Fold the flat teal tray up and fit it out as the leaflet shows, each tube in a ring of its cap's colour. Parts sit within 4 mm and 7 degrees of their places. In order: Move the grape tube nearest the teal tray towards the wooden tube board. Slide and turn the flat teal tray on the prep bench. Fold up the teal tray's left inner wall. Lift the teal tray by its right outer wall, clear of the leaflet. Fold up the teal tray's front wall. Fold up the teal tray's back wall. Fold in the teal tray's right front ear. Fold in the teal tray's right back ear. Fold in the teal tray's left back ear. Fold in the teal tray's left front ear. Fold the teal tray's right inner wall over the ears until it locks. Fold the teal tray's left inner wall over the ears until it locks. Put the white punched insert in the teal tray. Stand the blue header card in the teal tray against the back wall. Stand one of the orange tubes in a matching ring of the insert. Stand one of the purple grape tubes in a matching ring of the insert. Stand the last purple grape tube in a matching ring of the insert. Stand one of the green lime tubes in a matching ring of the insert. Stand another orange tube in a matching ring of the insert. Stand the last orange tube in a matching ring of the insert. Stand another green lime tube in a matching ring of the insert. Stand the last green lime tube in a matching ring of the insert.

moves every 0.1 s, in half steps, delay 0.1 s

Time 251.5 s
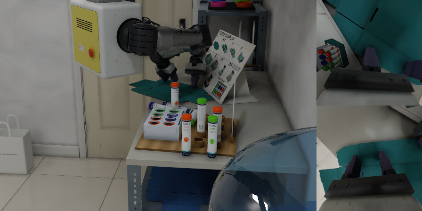C520 R516665796535585539578497438049e543595716 L544666777491593464407505535000e475598819

R500530493 L490514489
R500530493 L490498489
L490490496498494499500
L493486507501486494500
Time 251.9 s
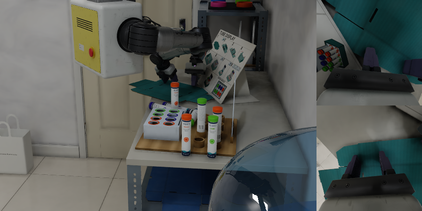C520 R516665796534585540578498438049e543595715 L543665776491593464406504535000e474598820

L495490523502478489500
L497500528504472486500
L496506533506470487500
L497508531506470487500
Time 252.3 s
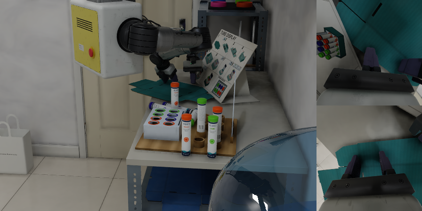C520 R516665796535585540578497438049e543595715 L543663782505594466402512518000e466597824

L497508531507470485500
L494508532507470485500e466492517
R500530496 L495506530506472487500e470492514
L498506527505476489500e475498510
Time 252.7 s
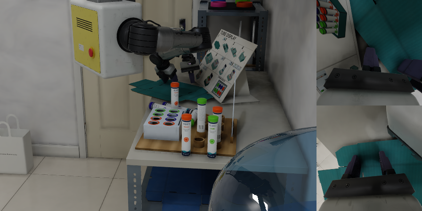C520 R516665796535585540578497438049e543595715 L543665789522594474402522497000e459596828

L496504514503486492500e484498507
L495502504
hold
hold
